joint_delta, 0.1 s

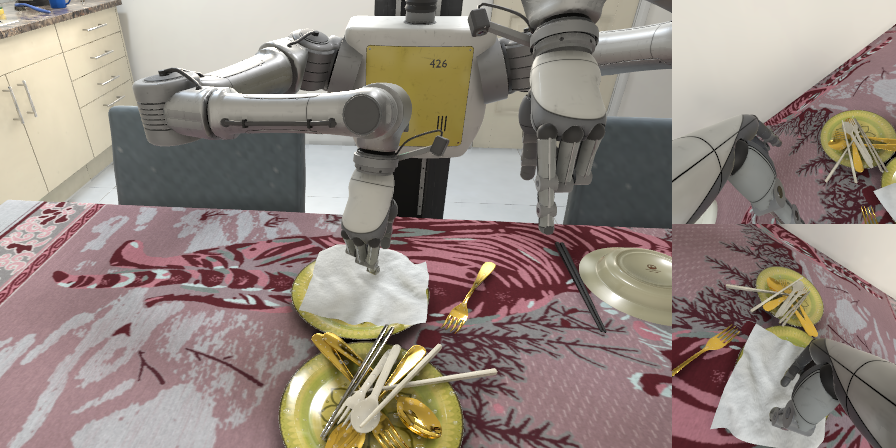R joints 81 45 -64 107 -103 98 -84, 513 -60 811, -35 13 -93, 87 -32 -37, 20, tips 14 26 134, 16 76 135, 7 47 81, -11 44 72. L joints 96 54 -60 90 -106 89 -125, 661 107 1010, 0 0 -100, -100 0 0, 73, tips 9 10 133, 17 -111 135, 7 -47 80, -11 -44 71. Torso joints 513. Camera 1153 -59 1264, -84 -10 -53, -11 99 -1

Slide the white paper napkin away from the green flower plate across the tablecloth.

R496498497501495496501501t500499500i500501500m500500500r500499499 Lt500500500i500498500m500500500r500500500
